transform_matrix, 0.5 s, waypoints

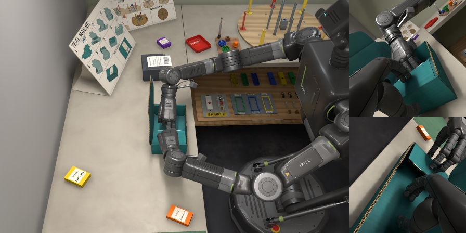R 606 -62 777, 6 1 -100, 4 100 1, 37, tips 15 22 124, 24 76 125, 6 73 125, -10 40 61, -21 40 54. L 613 62 826, 10 -46 -88, -2 89 -46, 52, tips 15 -14 124, 24 -81 125, 7 -81 125, -10 -40 66, -22 -39 60. Base. Camera 664 887 1922, -5 -66 -75, -100 5 2
right matrix: -0.997 0.043 0.056 0.606 0.044 0.999 0.008 -0.062 -0.056 0.011 -0.998 0.777; gripper: 0.037; thumb: 0.015 0.022 0.124; index: 0.024 0.076 0.125; middle: 0.006 0.073 0.125; ring: -0.010 0.040 0.061; little: -0.021 0.040 0.054
left matrix: -0.995 -0.024 0.099 0.613 -0.067 0.887 -0.456 0.062 -0.077 -0.460 -0.884 0.826; gripper: 0.052; thumb: 0.015 -0.014 0.124; index: 0.024 -0.081 0.125; middle: 0.007 -0.081 0.125; ring: -0.010 -0.040 0.066; little: -0.022 -0.039 0.060
base: 0.000 0.000 0.000

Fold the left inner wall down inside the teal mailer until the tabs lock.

right matrix: -0.998 0.043 0.053 0.604 0.043 0.999 -0.004 -0.064 -0.053 -0.002 -0.999 0.765; gripper: 0.041; thumb: 0.015 0.018 0.124; index: 0.024 0.075 0.125; middle: 0.006 0.074 0.125; ring: -0.010 0.041 0.062; little: -0.021 0.040 0.057
left matrix: -0.996 0.003 0.090 0.615 -0.026 0.946 -0.323 0.061 -0.086 -0.324 -0.942 0.814; gripper: 0.034; thumb: 0.016 -0.029 0.122; index: 0.024 -0.074 0.124; middle: 0.006 -0.074 0.124; ring: -0.010 -0.040 0.063; little: -0.021 -0.039 0.058
